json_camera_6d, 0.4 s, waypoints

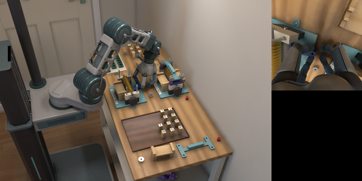R 42 -35 1683, -17 76 62, 97 23 -1, 30, tips 0 -24 158, 25 0 157, 0 25 157, -26 0 157. Base. Camera 1141, 0 -74 -68
{"arm": {"position": [0.042, -0.035, 1.683], "rotation": [0.150, -0.604, 0.783, 0.974, 0.226, -0.012], "gripper": 0.030, "thumb": [0.000, -0.024, 0.158], "index": [0.025, 0.000, 0.157], "middle": [0.000, 0.025, 0.157], "ring": [-0.026, 0.000, 0.157]}, "base": [0.000, 0.000, 0.000]}

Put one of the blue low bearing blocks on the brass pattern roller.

{"arm": {"position": [0.042, -0.035, 1.683], "rotation": [0.151, -0.604, 0.783, 0.974, 0.227, -0.013], "gripper": 0.019, "thumb": [0.000, -0.018, 0.156], "index": [0.017, 0.000, 0.155], "middle": [0.000, 0.018, 0.155], "ring": [-0.018, 0.000, 0.155]}, "base": [0.000, 0.000, 0.000]}
